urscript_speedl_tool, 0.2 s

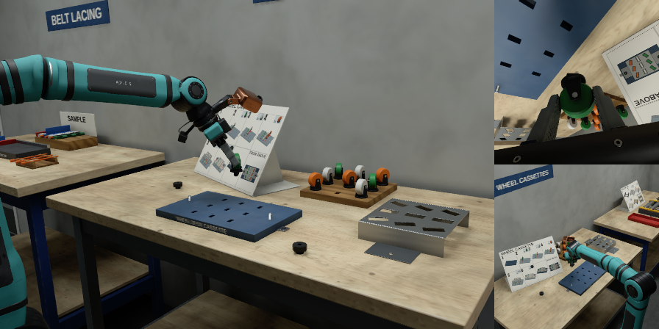R -51 278 1264, 51 85 11, -15 -4 99, 43. Camera 420, -1 23 97, 100 4 0

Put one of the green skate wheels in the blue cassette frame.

speedl(in_tool([0.116, 0.021, 0.012, 0.33, -0.03, 0.61]), a=5)
rq_move(176)
